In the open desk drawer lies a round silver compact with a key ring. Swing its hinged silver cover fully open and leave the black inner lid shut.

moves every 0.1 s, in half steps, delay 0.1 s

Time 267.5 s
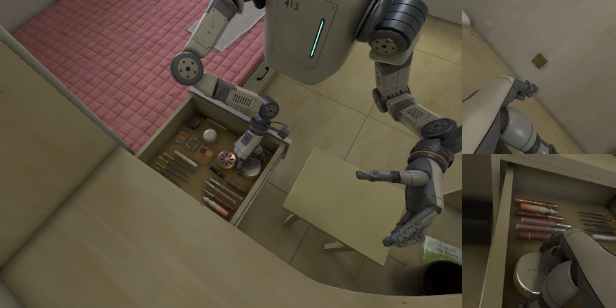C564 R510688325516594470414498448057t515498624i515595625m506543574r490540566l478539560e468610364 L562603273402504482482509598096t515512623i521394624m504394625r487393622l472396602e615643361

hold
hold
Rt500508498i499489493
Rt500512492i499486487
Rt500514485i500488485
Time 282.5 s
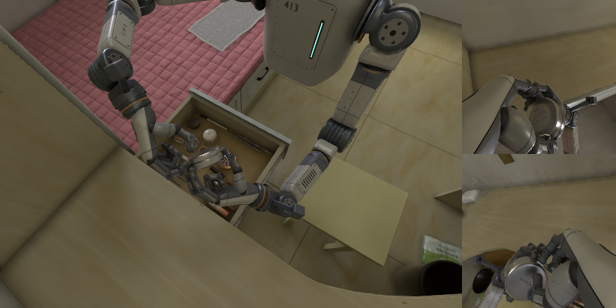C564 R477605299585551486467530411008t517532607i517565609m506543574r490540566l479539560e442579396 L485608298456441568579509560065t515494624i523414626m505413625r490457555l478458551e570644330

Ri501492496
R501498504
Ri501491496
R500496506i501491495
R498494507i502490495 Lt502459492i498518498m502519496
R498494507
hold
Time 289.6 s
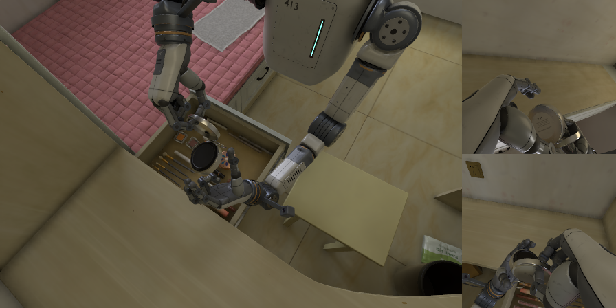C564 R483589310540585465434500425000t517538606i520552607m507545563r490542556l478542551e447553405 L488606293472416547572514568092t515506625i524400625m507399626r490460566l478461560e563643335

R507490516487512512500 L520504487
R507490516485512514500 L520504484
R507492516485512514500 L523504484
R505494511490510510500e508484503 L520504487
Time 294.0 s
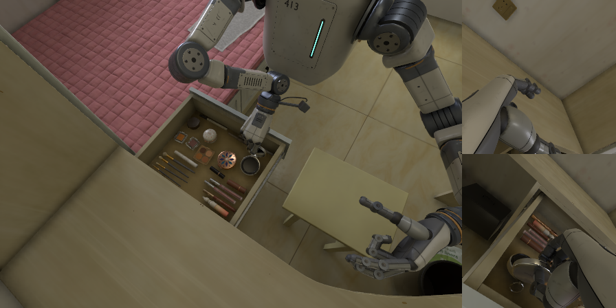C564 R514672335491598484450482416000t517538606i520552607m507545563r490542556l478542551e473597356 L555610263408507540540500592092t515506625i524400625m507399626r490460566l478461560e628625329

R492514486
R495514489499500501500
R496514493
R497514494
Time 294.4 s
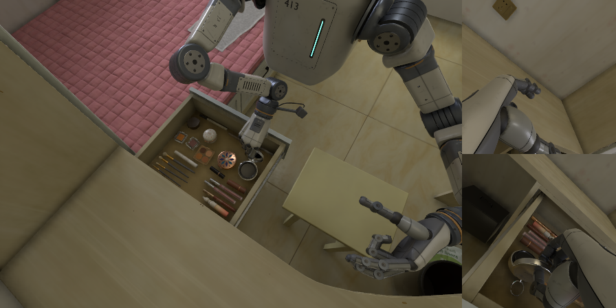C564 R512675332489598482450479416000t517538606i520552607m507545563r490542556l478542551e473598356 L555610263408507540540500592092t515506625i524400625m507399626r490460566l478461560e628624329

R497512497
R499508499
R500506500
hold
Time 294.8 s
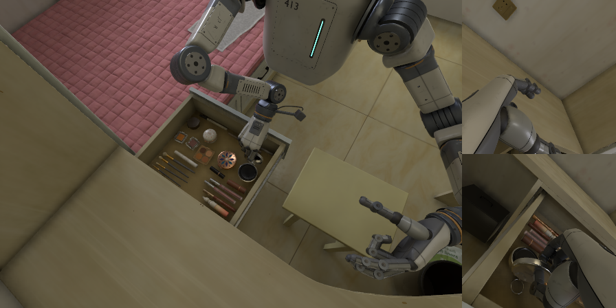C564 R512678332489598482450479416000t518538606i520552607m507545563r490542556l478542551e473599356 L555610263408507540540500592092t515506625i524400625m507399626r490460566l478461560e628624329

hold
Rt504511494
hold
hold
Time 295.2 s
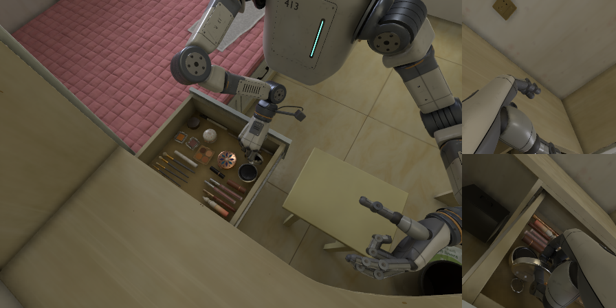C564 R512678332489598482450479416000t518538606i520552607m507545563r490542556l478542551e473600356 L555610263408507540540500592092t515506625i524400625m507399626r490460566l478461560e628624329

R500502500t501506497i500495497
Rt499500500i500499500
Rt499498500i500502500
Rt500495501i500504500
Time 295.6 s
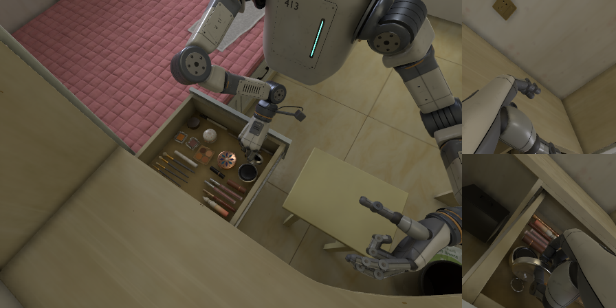C564 R512678332489598482450479416000t517537606i519552607m507545563r490542556l478542551e473600356 L555610263408507540540500592092t515506625i524400625m507399626r490460566l478461560e628624329

Rt500493501i499509500m500499503r500499502l500499501
R500500500t500496500m500499506r500497503l501497503
Rt500499500r500498506l501498505
Rt500501500m500500506r500499504
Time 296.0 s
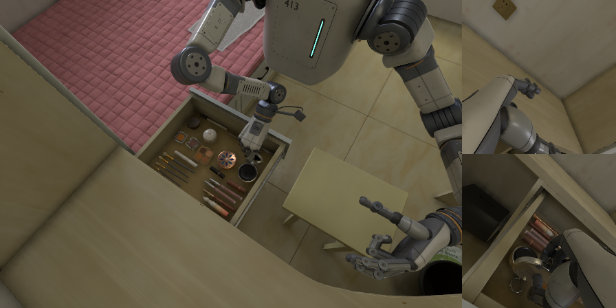C564 R512678332489598482450479416007t517531606i518561607m507544567r490540559l478540553e473600356 L555610263408507540540500592092t515506625i524400625m507399626r490460566l478461560e628625329

Rm500500505r500500503l500500502
R501500501501500499500m500499505r500500502l500500502
R503502506506500497500r500500502
R504502507509500495500r500500502
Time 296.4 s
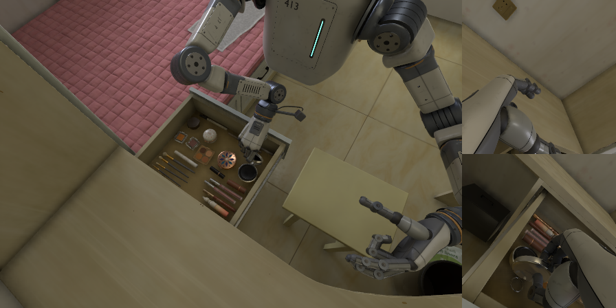C564 R512678332490598483450481416006t517532607i518562607m507544573r490540563l478539557e473600356 L555610263408507540540500592092t515506625i524400625m507399626r490460566l478461560e628624329

R505504509512500492500r500500502l500500502
R505506509516500491500m499500501r500500502e481500512
R505506509516500491500e480506516
R507506510513500491500l501500501e484508515
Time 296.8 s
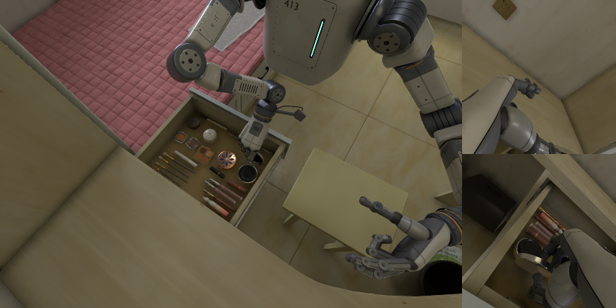C564 R513679334496600493449492415005t517532607i518562607m506543573r490540565l478539559e470599357 L555610263408507540540499592092t515506625i524400625m507399626r490460566l478461560e628625329

R505508509510500493500m500501502e485510514
R504508507509500495500e487514515
R503506503507500496500e490512512
Rm500501502
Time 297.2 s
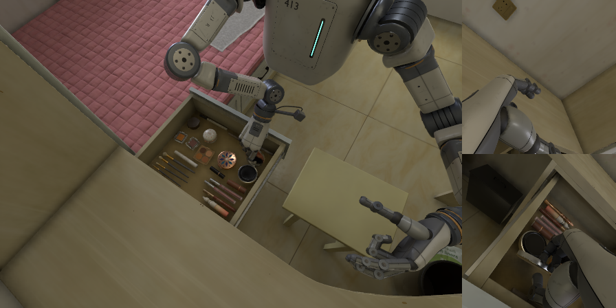C564 R515680336500600500449500414006t517532607i518562607m506543574r490540566l479539559e467601360 L555609263408507540540500592092t515506625i524400625m507399626r490460566l478461560e628624329

R500502500
Rm500500502
hold
hold
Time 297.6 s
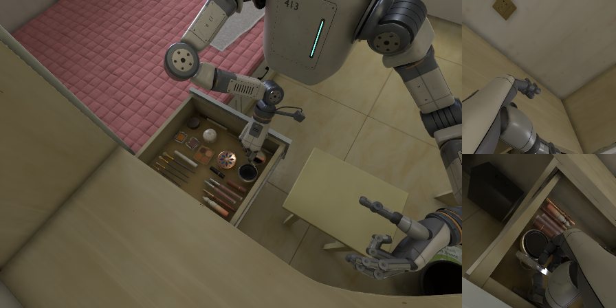C564 R515680336501600501449502414006t517532607i518562608m506544575r490540566l479539559e466601361 L555610263408507540540500592092t515506625i524400625m507399626r490460566l478461560e628625329

hold
Rm500500499
hold
R499500499t500496500i499504500
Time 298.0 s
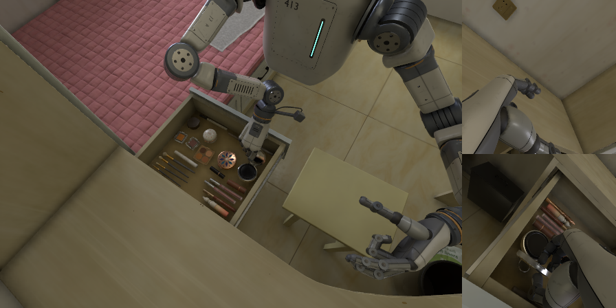C564 R515680336501600501449501414006t517532607i518562608m506544575r490540566l479539559e466601361 L555610263408507540540500592092t515506625i524400625m507399626r490460566l478461560e628625329

R496498493
R493494490
R495492491
R496474493
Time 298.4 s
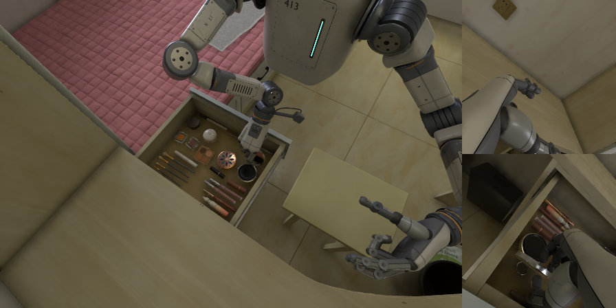C564 R514679335501600501448501414011t517528607i518566608m506544575r490540566l479539559e466601361 L555610263408507540540500592092t515506625i524400625m507399626r490460566l478461560e628624329

R495444494
R488424490
R479422484499500501500
R468428478494498503500
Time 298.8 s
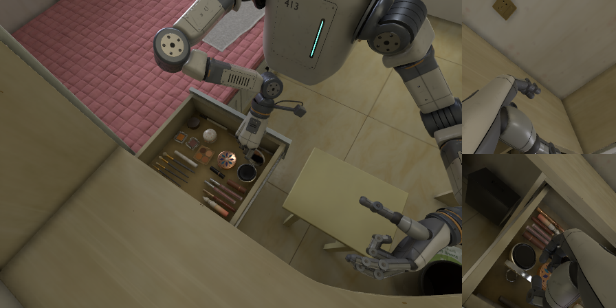C564 R512667333501600501448501414012t517528607i517566608m506544575r490540566l479539559e463593362 L555610263408507540540500592092t515506625i524400625m507399626r490460566l478461560e628624329

R454436477490498507500
R445442480488500508500
R443448480486500508500
R438450478484498509500
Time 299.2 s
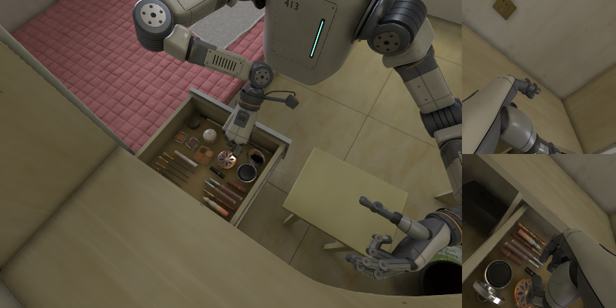C564 R501653328496600493449492414012t517528607i517566608m506544575r490540566l479539559e456581368 L555610263408507540540500592092t515506625i524400625m507399626r490460566l478461560e628625329

R437452479485498511500
R436452481484500509500
R434452479484500509500
R451464486488498508500
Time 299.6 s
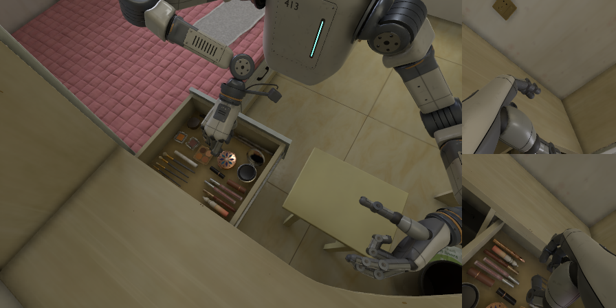C564 R487643323490598482451479416012t517528607i517566608m506544575r490540566l479539559e449573379 L555610263408507540540500592092t515506625i524400625m507399626r490460566l478461560e628625329

R475482493
R496496498499500501500
R500500500
hold
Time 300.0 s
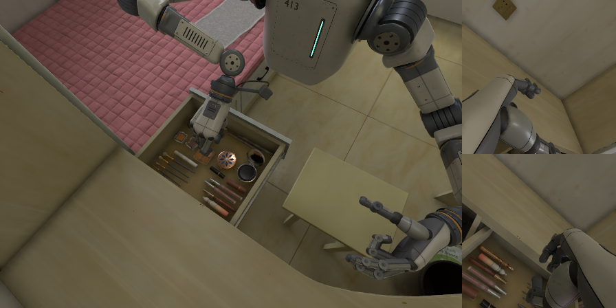C564 R483639321487597478452474416012t517528607i517566608m506544575r490540566l479539559e447570385 L555610263408507540540500592092t515506625i524400625m507399626r490460566l478461560e628625329

hold
hold
hold
hold
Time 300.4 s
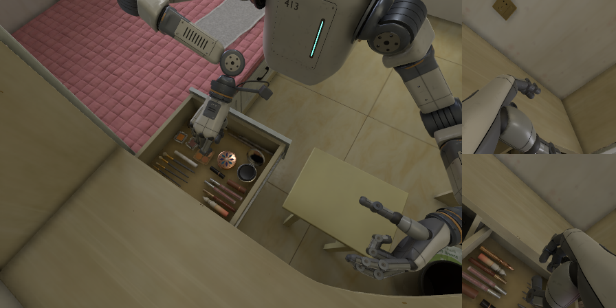C564 R482639321487597478452474416012t517528607i517566608m506544575r490540566l479539559e447570384 L555610263408507540540500592092t515506625i524400625m507399626r490460566l478461560e628625329

hold
hold
hold
hold
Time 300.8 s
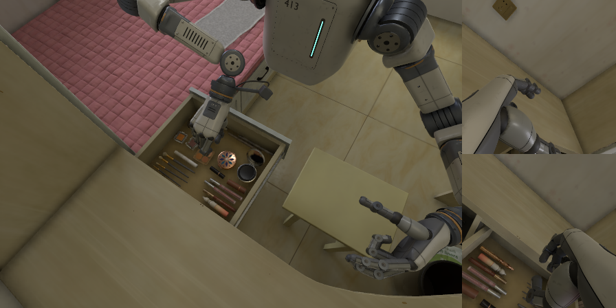C564 R482639321487597478452474416012t517528607i517566608m506544575r490540566l479539559e447570384 L555610263408507540540500592092t515506625i524400625m507399626r490460566l478461560e628624329

done
